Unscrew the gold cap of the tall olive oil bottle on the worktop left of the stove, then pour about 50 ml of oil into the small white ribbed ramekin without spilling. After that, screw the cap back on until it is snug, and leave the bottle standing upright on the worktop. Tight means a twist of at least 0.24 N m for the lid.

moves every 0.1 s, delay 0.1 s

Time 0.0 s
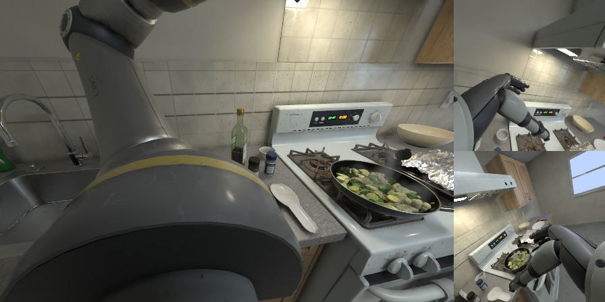C528 R571485231485544588597490522081t513490603i518589604m503590605r489590602l476588586e582533149 L545466348586538533524525406081t513510603i518411604m503411605r489410602l476412586e445492329 E580528

hold
L496505504500498500500
L490514509499496499500
L482524516498493498500
L476532522497491497500
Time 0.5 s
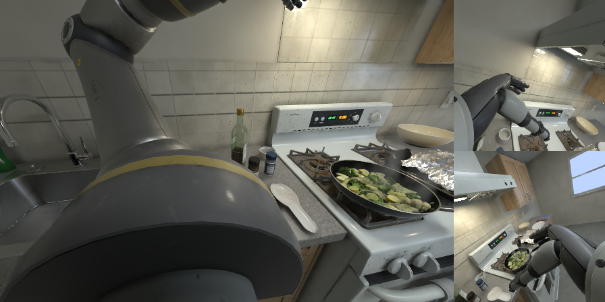C528 R571485231485544588597491522081t513490603i518589604m503590605r489590602l476588586e582533149 L540471351585538537530524408081t513510603i518411604m503411605r489410602l476412586e442497331 E580528

L473537525497489498500e481529505
L472539525497489498500e480528500
L472539524497489498500e480526496
L473538525496488497500e480524494
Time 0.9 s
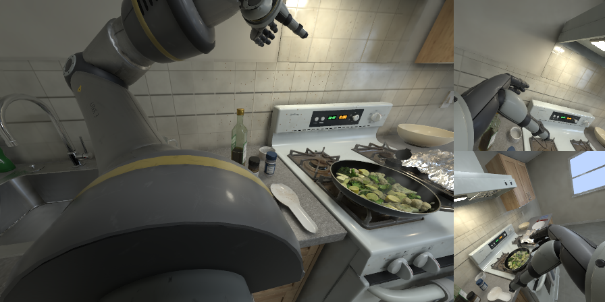C528 R571485231485544588597491522081t513490603i518589604m503590605r489590602l476588586e582533149 L529487362580536548544518412081t513510603i518411604m503411605r489410602l476412586e434509332 E580528

L473539526496488498500e484529498
L474539525497489498500e486532500
L476540526497489498500e488534500
L476541526497489498500e489531497
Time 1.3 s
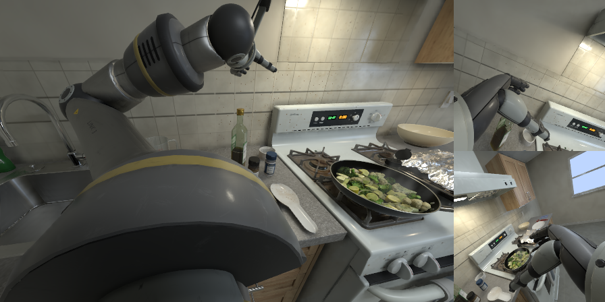C528 R571485231485544588597490522081t513490603i518589604m503590605r489590602l476588586e582533149 L517504373573536559559512420081t513510603i518411604m503410605r489410602l476412586e427523331 E580528

L479542525497490498500e490532497
L481542525497491498500e492531497
L483544525497491498500e495532498
L485545526497491498500e496528497
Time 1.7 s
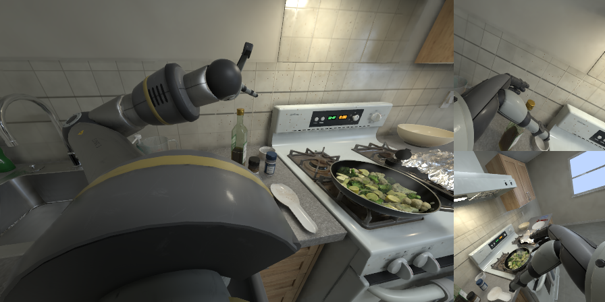C528 R570485231485544588597490522081t513490603i518589604m503590605r489590602l476588586e582533149 L509522384565536567570507428081t513510603i518411604m503410605r489410602l476412586e424536330 E580528

L488546526498492499500e498529498
L489546525498493499500e498523498
L490546525498493498500
L491547525498493499500
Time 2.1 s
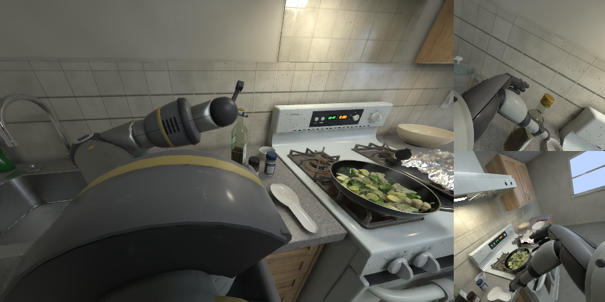C528 R571485231485544588597490522081t513490603i518589604m503590605r489590602l476588586e582533149 L504542395559536572577503436081t513510603i518411604m503410605r489410602l476412586e423546329 E580528

L493543522498494499500
L494535518498495499500
L495525513
L496518510499498499500e503509501
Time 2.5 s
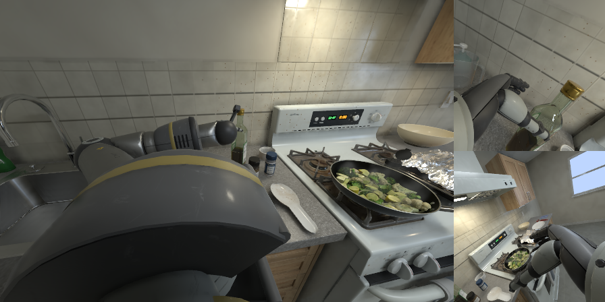C528 R571486231485545588597490522081t513490603i518589604m503590605r489590602l476588586e582533149 L501557403554537576581501442081t513510603i518411604m503410605r489410602l476412586e424548329 E580528

L498511506499498500500e503511501
L500505503
L500501500500500500500
hold
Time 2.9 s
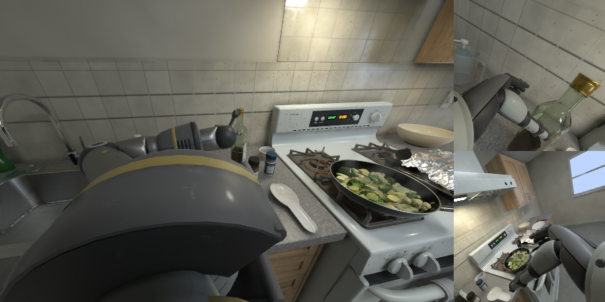C528 R570485231485545588597491522081t513490603i518589604m503590605r489590602l476588586e582533149 L500560405553538576582500443081t513510603i518411604m503410605r489410602l476412586e424551329 E580528

hold
L505504497500496500500e507506507
L513509492500491500500e519514518
L519515493500489500500e529520524
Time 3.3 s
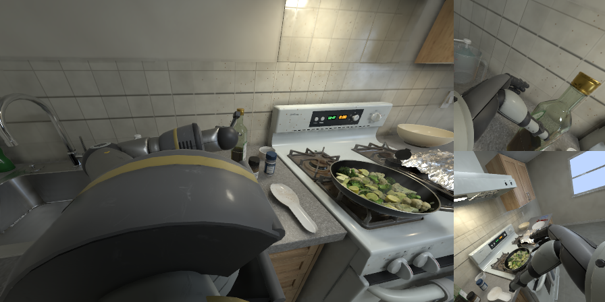C528 R570485231485544588597491522081t513490603i518589604m503590605r489590602l476588586e582533150 L502562403548537579585500448081t513510603i518411604m503410605r489410602l476412586e427554333 E580528

L520520499500489500500e531523523
L518523509500492500500e529523518
L515521519500496500500e522515513
L511517522
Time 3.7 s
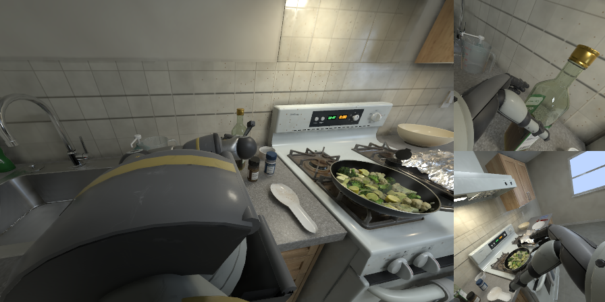C528 R571485231485544588597491522081t513490603i518589604m503590605r489590602l476588586e582533149 L509571407539537584591500458081t513510603i518411604m503410605r489410602l476412586e439562340 E580528

L509513520
L508509515
L506506511
L503503507
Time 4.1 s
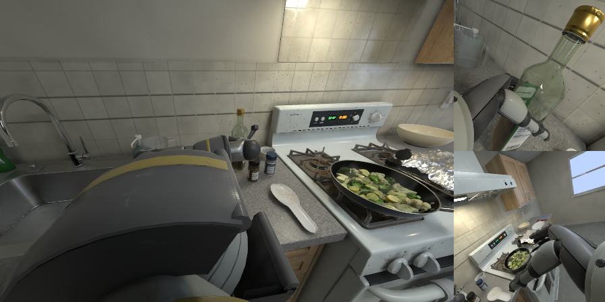C528 R571486231485544588597491522081t513490603i518589604m503590605r489590602l476588586e582533149 L513575414539537584591500458081t513510603i518411604m503410605r489410602l476412586e443562344 E580528

hold
hold
hold
Lm500504500r500504500l500503501
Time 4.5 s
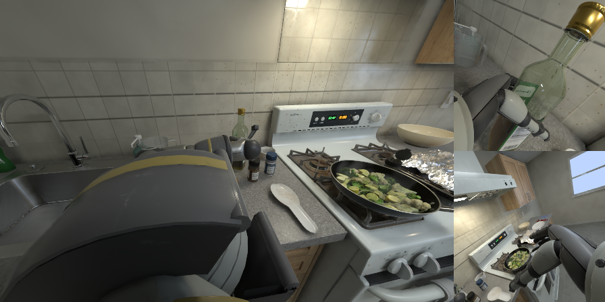C528 R571486231485544588597491522081t513490603i518589604m503590605r489590602l476588586e582533149 L513575415539537584591500458081t513511603i518410604m503410605r489410602l476412586e444562344 E580528

Lm500505500r500505500l500503502
Lm500505500r500505500
Lm500505500r500505500
Lm500505500r500505500l500502501
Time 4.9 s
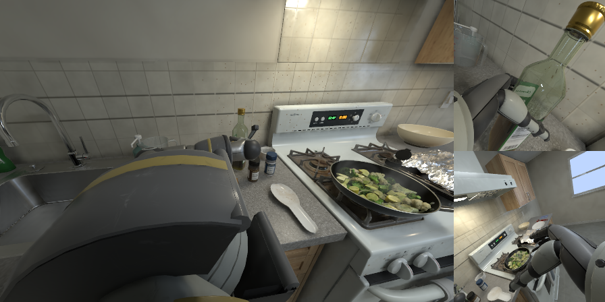C528 R571486231485544588597491522081t513490603i518589604m503590605r489590602l476588586e582533149 L513575415539537584591500458081t513511603i518410604m503416605r490416602l476415587e444562344 E580528

Lm500505500r500505500l500504502
Lm500505500r500505500
Lm500505500r500505500
Lm500505500r500505500l500503501
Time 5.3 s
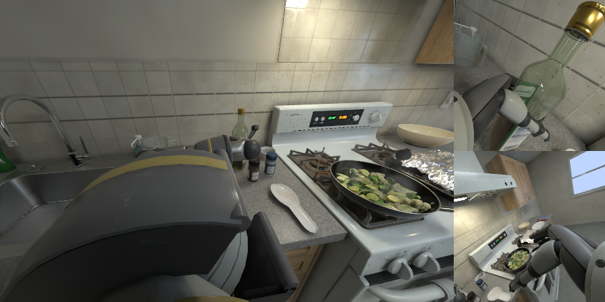C528 R571486231485544588597490522081t513490603i518589604m503590605r489590602l476588586e582533149 L513575415539537584591500458081t513511603i518410604m503423605r490422602l477419589e444562344 E580528

Lm500505500r500505500l500503501
Lm500505500r500505500
Lm500505500r500505500l500503501
Lm500505500r500501500l500506502
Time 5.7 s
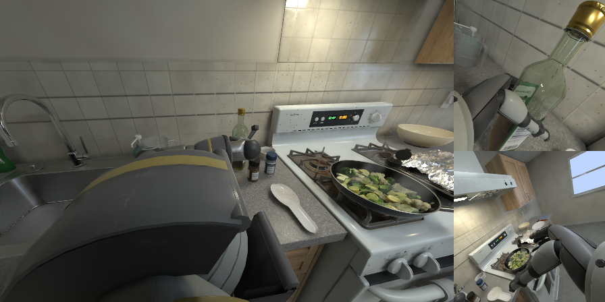C528 R571486231485544588597490522081t513490603i518589604m503590605r489590602l476588586e582533149 L513575415539537584591500458079t513511603i518411604m504428605r490427602l477422590e444562344 E580528

Lt500489503i500506502m500502500r500497500l500501501
Lt501470504i499514504m500505499
Lt502455501i499523504m500510498
Lt501458498i499523503m500514497r500502500
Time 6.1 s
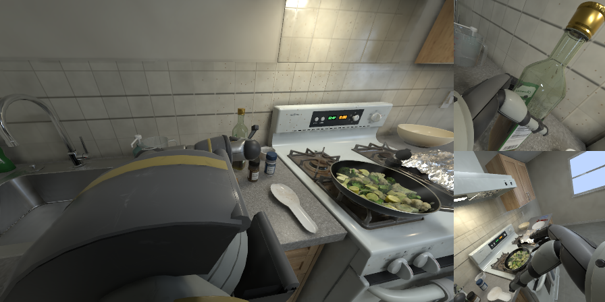C528 R571486231485544588597490522081t513490603i518589604m503590605r489590602l476588586e582533149 L513575415539537584591500458064t513498606i517416606m504428605r490425602l477423591e444562344 E580528

Li500523502m500517496r500504500
Li500519502l500501500
Lt501466497i500516502r500501500l500502501
Li500513502m500518496r500499500
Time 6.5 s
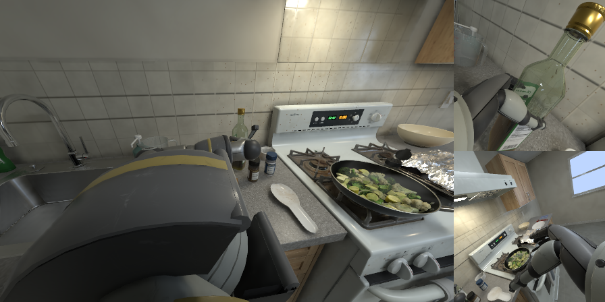C528 R571486231485544588597491522081t513490603i518589604m503590605r489590602l476588586e582533149 L513575415539537584591500458059t513497606i517421607m503428605r490426602l477423591e444562344 E580528

E491499
Li500519502m500517496r500501500 E467496
Lm500515496r500502500 E434492
E400489
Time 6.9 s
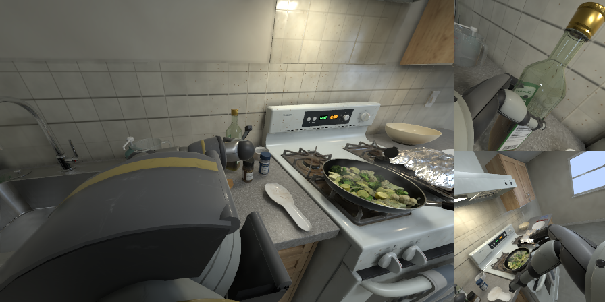C527 R570486239475544586594490532081t513490603i518589604m503590605r489590602l476588586e590534159 L493576415529537588595500468060t513497606i517420607m503428605r490426602l476424591e431562337 E574527

Lm500516496r500501500l500502501 E376486
Lt500466497i500515501r500499500 E366485
E371485
Lr500501500 E391487
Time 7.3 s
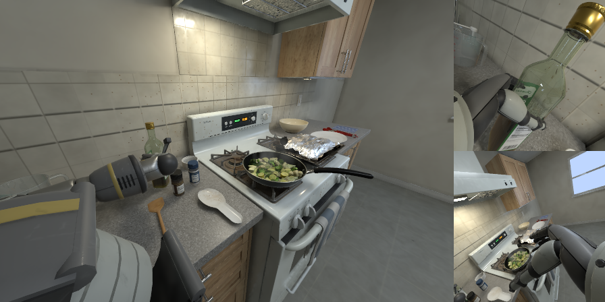C524 R555487274435544561565491576081t513490603i518589604m503590605r489590602l476588586e613535216 L398577386480537591598500521058t513497606i517424607m503428605r489425602l476424591e385563287 E543524

E424491
Li500510501m501517496r500502500
hold
hold
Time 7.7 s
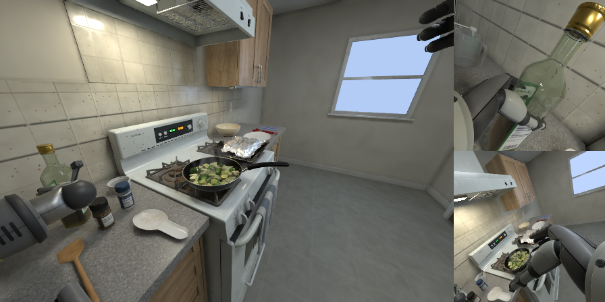C522 R542488286421544542543491590081t513490603i518589604m503590605r489590602l476588586e613536245 L361577354458537583589500546058t513497606i517424607m504428605r489426602l476424591e374564256 E528522

Lr500500501
hold
Lr500502500
Lr500504499
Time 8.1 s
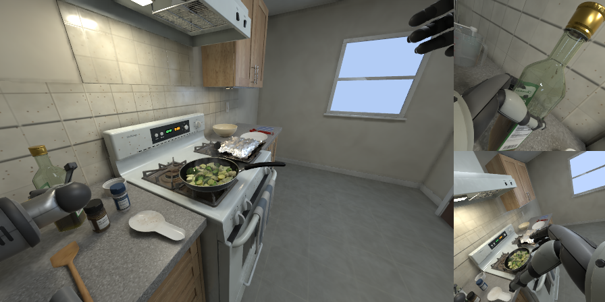C522 R541488287421544542542491590081t513490603i518589604m503590605r489590602l476588586e613536246 L361578354457537582589500546058t513497606i517424607m504428605r490425603l476424591e374564256 E528522

hold
Ri501500500r500493501l500499501 Lr500500499
Rm501500500r500468497l501483506 Lr500497500l500503501
Ri502500500m502500500r501447475l505456499
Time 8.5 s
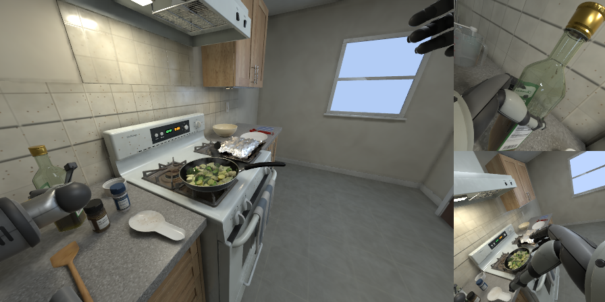C522 R541488287421544542542491590081t513490603i518589604m503590605r489579603l476584588e613536246 L361578354457537582589500546058t513497606i517424607m504428605r489425602l476424591e374564256 E528522

Rr502454458l506447476 Lt499467497m500516497r500501500l500502501
Rr502476461l504464460 Lr500506500
Rr501495479l502487468
Rr500500491l500500486 Lm500517496r500499500
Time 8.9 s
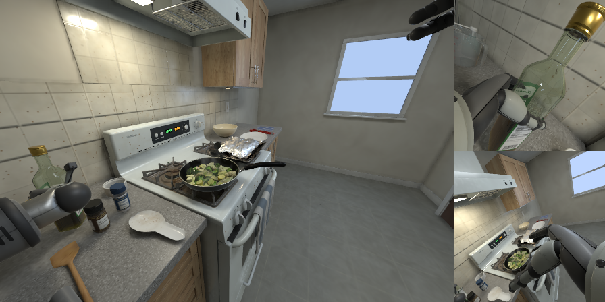C522 R541488287421544542542490590081t513489603i520589604m505590605r492533561l482532556e613536246 L361578354457537582589500546058t513497606i517424607m504428606r489426602l476424591e374564256 E528522

Rr500500495l501500496 Lr500497500l501503501
Rt500503501i500494501m500497500l500501497 L499494501
Rt500507501i500490501m500493500 L499483501500500501500i501510502m500516497r500503500l501502501
Rt500510501i500488501m500490500 L501467502501501502500r500506500
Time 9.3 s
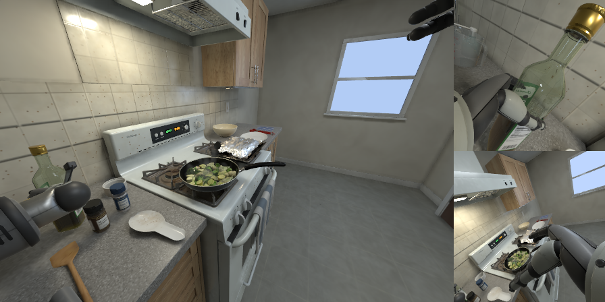C522 R541488287421545542542491590080t513492604i520583605m505587605r492533556l482533551e613536246 L360575354457537582589500546059t511497606i517422607m503428606r489424602l476423591e374563255 E528522

Rt500511500i500489500m500489500l500500499 L507452503501503502500l500504501
Rt500511500i500496500m500489500 L511446505501505502500t502466498i500516502r500497500
Rt500505500i500496500m500495500 L514446507501506501500
Rt500505500i500497500m500495500 L518450509501506501500t502465498m500514497l500501500e501494517
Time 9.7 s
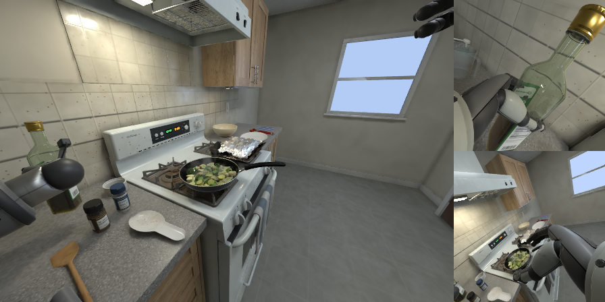C522 R541488287421545542542491590057t513505604i520574606m505574605r492533556l482533550e613536246 L364554356461535585591502541061t511498606i518420607m503429606r489424602l476424592e373560259 E528522

Rt500506500m500498500 L525453511501508501500i500514502r500505500e502493521
Rt501520498i500492500m500491499r500501498l500500498 L532460512500509501500e502491522
Rt500501500i500499500m500498500r500501500l501500500 L537466513500511501500
L542474515500512500500t503465498i500517502r500496500
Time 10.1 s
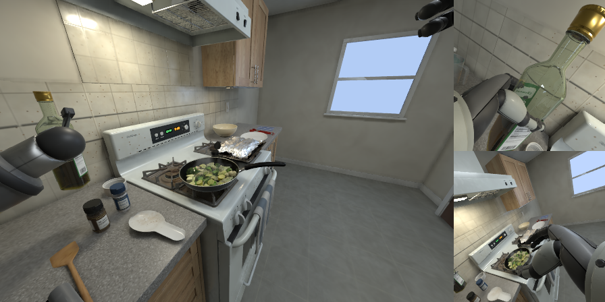C522 R541488287421545542542490590038t513517604i520568606m505568605r492534555l482533549e613536246 L377537362473534590596503528063t511499606i518417606m503429606r489427602l476424591e374556268 E528522

Rr500500501l500500501 L546479517500512500500
L548484516500513500500
L549487515500513500500i500512501m501514497r500506500l500502501
L549490514500513500500
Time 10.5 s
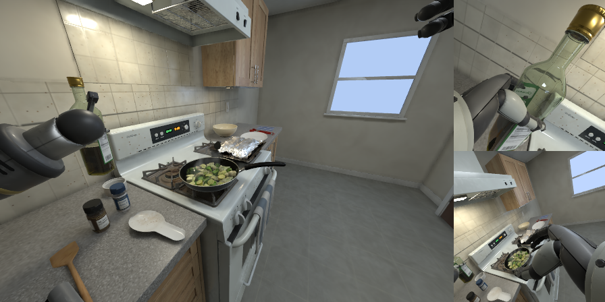C522 R541488287421545542542491590050t513508604i520570605m505570605r492534556l482533550e613536246 L397530369490534593599503510059t511498606i517423607m503429606r489424602l476424592e377550279 E528522

L550491513500514500500
L550492510500514500500t503466498m501515497r500497500
L550491507500514500500
L551492504500514500500
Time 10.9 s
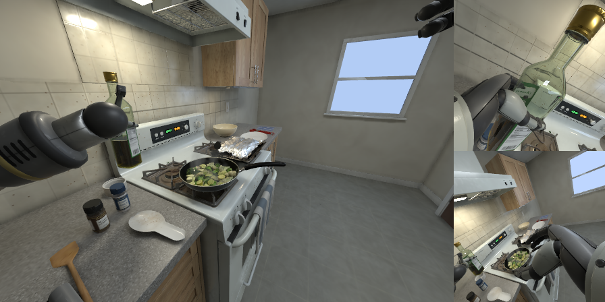C522 R541488287421545542542491590050t513508604i520570605m505570605r492534556l482533550e613536246 L419527374508534594599503490059t512497606i517423607m503428606r489425602l476424591e381543288 E528522

L552492501500515500500i500509502r501504500
L552493499499515500500
L551493497500515500500
R500500502500501501500 L551494494500516500500i500517502r499497500
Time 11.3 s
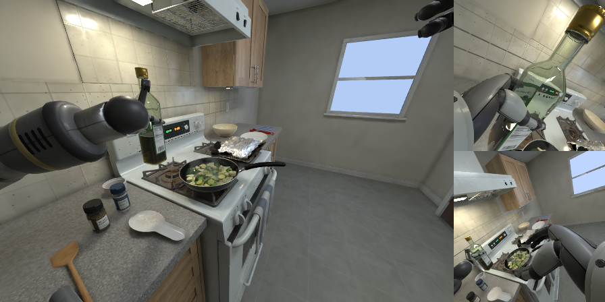C522 R541488287421545542542491590050t513508604i520570605m505570605r492534556l482533550e613536246 L442525374529534590595503469063t512498606i517415606m503429606r490426602l476424591e386538296 E528522

R498499508499502502500 L550495491500516500500
R497499514499503503500 L550495489500516500500t503467498r499499500e514485516
R496499520499505504500 L550496487500515500500i501512502r501506500l500503501e515484515
R495499523500506505500 L549496484500515500500e515485514
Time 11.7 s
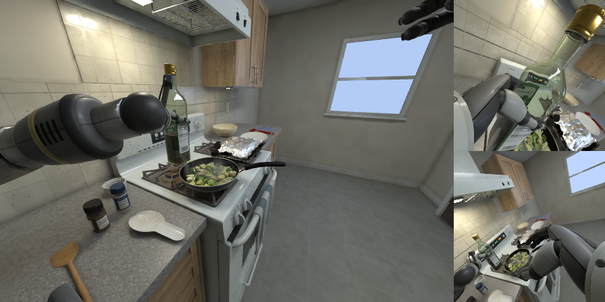C522 R540487292421542545547494588050t513508604i520570605m505570605r492534556l482533550e611535248 L464523369548534581585503448060t512497606i517421607m503428606r489425602l476424591e391532302 E528522

R494499524500507505500 L549499482499515500500r500501500e514486514
R494500524500507505500 L547499479500515500500i500516502r499496500
R494500524500506505500 L546501477500515500500
R494500524501506505500 L545501475500515500500i500515502m500514497r500502500
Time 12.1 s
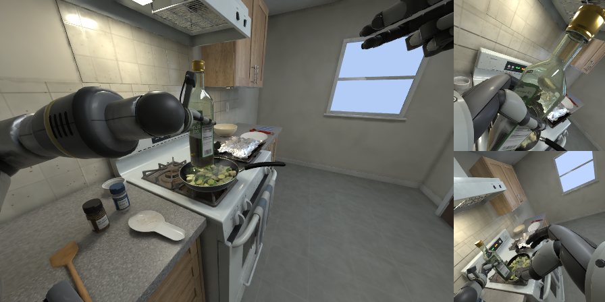C522 R537487303423536552555498583050t513508604i520570605m505570605r492534556l482533550e607534253 L485523361565534568572503431060t512497606i517420607m503429606r489424602l476424592e398526308 E528522

R494501523501507504500 L544502473499514500500r501505500e520488514
R494502523501507504500 L544503472500514500500e521485513
R494502523501507504500 L543504471500514500500m501515497r500499500e523484512
R493504524502506504500 L542504471500514501500r500497500
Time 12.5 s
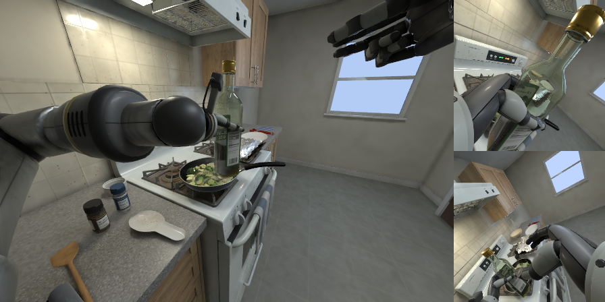C522 R535487314426531560563500577050t513508604i520570605m505570605r492534556l482533550e603534259 L505525349577534554556503417060t512497606i517421607m503429606r490426603l476424592e407521315 E528522

R493503524503506503500 L542504470500514501500r500499500
R494503521502506503500 L538503472500513500500r500504500
R495503516502505502500 L532502477500510500500
R495503512502504501500 L524502483500508500500
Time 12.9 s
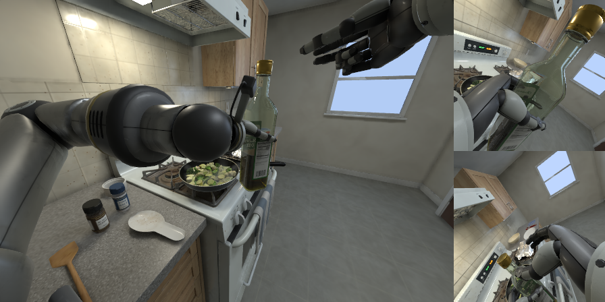C522 R532489323430526567569501572050t513508604i520570605m505570605r492534556l482533550e600535263 L521527337586534539540503409060t512497606i517421607m503429606r489427603l476424592e419517320 E528522

R497502510502503501500 L517502488500506500500r500497500l501503501e515505508
R498501506 L510500492500504500500e510509507
L504499496r500499500
Lr500505500
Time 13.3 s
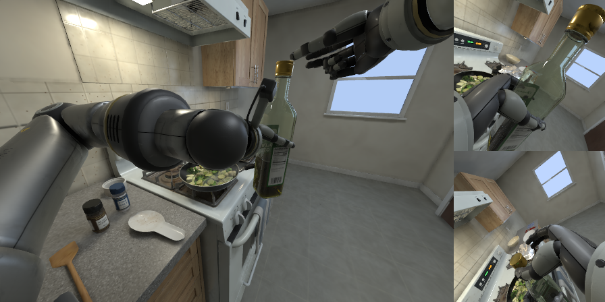C522 R531489326432524569571500570050t513508604i520570605m505570605r492534556l482533550e598535264 L527527333588534534535503406060t512497606i517421607m503429606r489424603l476424592e423519323 E528522

hold
hold
Lr500497500l500504501
R499500501t500501500i500499500m500499500
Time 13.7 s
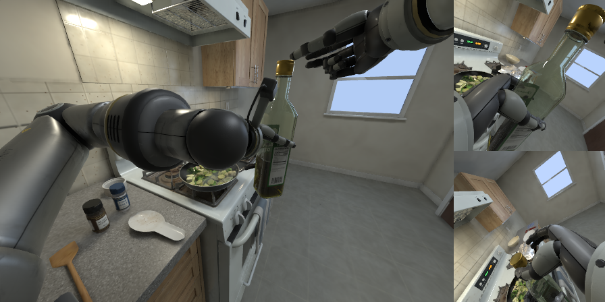C522 R531489326432524569571500570050t513508604i520570605m505570605r492534556l482533550e598535264 L527527333588534534535503406060t512497606i517421607m503429606r489426603l476425592e423519323 E528522

R493501504502500500500 Lr500500499
R487502508504501501500 Lr500505500l500502501
R483504513503501501500
R483505515 Lr500498500
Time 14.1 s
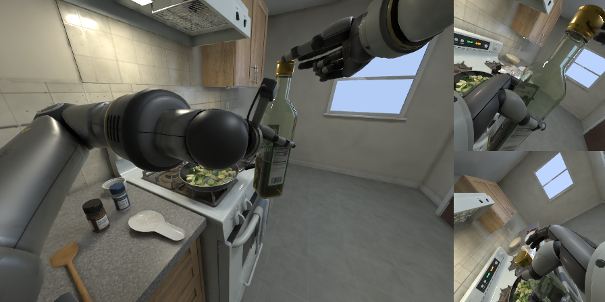C522 R527490329432521570572498570048t513509604i520569605m505570605r492534556l482533550e595536267 L527527333588534534535503406060t512497606i517421607m503429606r489427602l476424592e423519323 E528522

R486504514501500500500 Lr500497500l501504501
R489503510 Lr500499500
R494502505 Li501511501r500504500
hold
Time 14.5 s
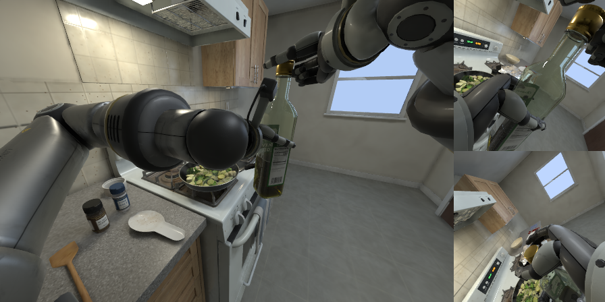C522 R522491334432521570572498570048t513509604i520569606m505569605r492534555l482533550e592536270 L527527334588534534535503406060t513497606i517421607m503429606r489426602l476425592e423519323 E528522

hold
Lt501467498r500497500l500503501
R500500500t500502500i500499500m500498500
Rt500505500i500495500m500495500 Li501509502m500516497r501500500
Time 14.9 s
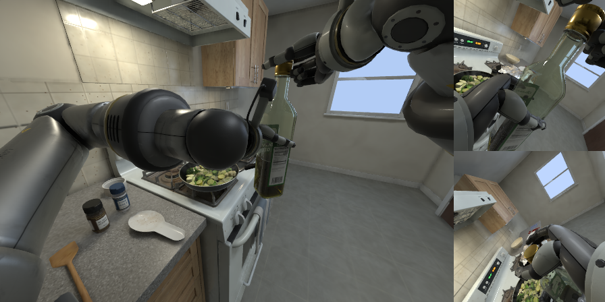C522 R522492334432521570572498570048t513509604i520569606m505569605r492534555l482533550e592536270 L527527333588534534535503406058t513497606i517423607m503428606r489424602l476424592e423520323 E528522

Rm500495500 Li501509502r501505500l501505501
Rt500505500i500495500m500495500
Rt500504500i500495500m500495500 Lm501515497r500501500l501503501
Rt500504500i500495500m500495500 Li501515502r499497500l501502501
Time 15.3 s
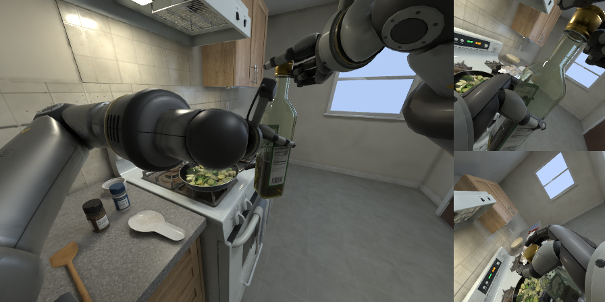C522 R522492334432521570572498570036t513515605i520563606m505563605r492534555l482533550e592536270 L527527333588534534535503406062t513497606i517417606m503428606r490427602l476425592e423520323 E528522

Rt500504500i500494500m500495500
Rt500504500i500494500m500495500 Lt500468497i501514502r500502500l501504501
Rt500504500i500494500m500495500 Lr500505500
Rt500504500i500494500m500495500
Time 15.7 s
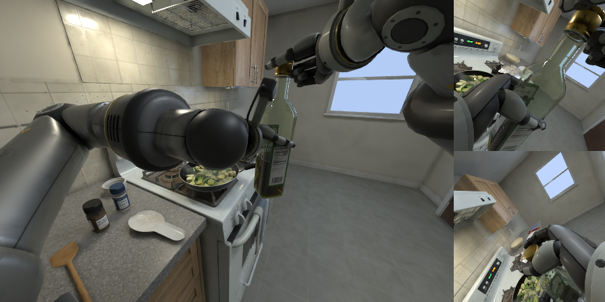C522 R522492334432521571572498570025t513519605i520556606m505557605r492534555l482533550e592536270 L527527333588534533535503406060t513497606i517421607m503429606r489426602l476425592e423520323 E528522

Rt500504500i500494500m500495500 Lt500467498r500499500l500504501
Rt500505500i500494500m500495500 Lr500497500
Rt499505500i500497500m500494500
Rt500501499i500498499m500499499 Lt500467498r500503500l501504501
